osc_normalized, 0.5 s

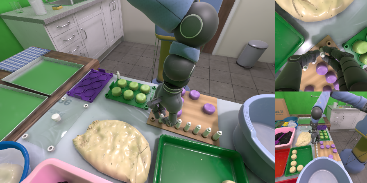R 814 -33 63, -5 -5 -100, -74 -67 7, 5, tips 0 -14 176, 15 13 178, -15 12 178. Camera 1119 -44 520, -66 -20 -72, -27 96 -2

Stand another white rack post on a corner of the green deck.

[-0.105, -0.352, 0.133, 0.000, 0.000, 0.000, 1.00, 0.000, -0.004, 0.007, 0.000, 0.000, 0.000, 0.000, 0.000, 0.000]
